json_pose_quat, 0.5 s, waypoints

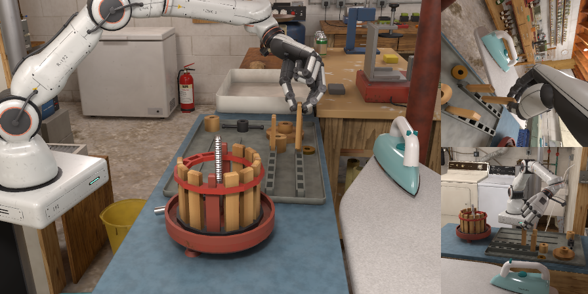R 716 334 184, 11 -60 -79, 99 17 1, 7, tips 21 51 176, 34 79 178, 10 80 178, -14 60 79, -31 60 72. Base. Camera 941 -816 538, -34 86 -38, 93 36 -2
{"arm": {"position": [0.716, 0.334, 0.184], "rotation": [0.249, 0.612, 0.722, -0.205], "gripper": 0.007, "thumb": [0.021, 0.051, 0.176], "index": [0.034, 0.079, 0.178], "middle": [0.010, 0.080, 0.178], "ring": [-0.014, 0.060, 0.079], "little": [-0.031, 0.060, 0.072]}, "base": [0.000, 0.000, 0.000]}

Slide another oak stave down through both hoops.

{"arm": {"position": [0.650, 0.178, 0.256], "rotation": [0.239, 0.647, 0.691, -0.219], "gripper": 0.000, "thumb": [0.023, 0.063, 0.173], "index": [0.032, 0.072, 0.176], "middle": [0.009, 0.075, 0.175], "ring": [-0.015, 0.061, 0.079], "little": [-0.030, 0.059, 0.072]}}
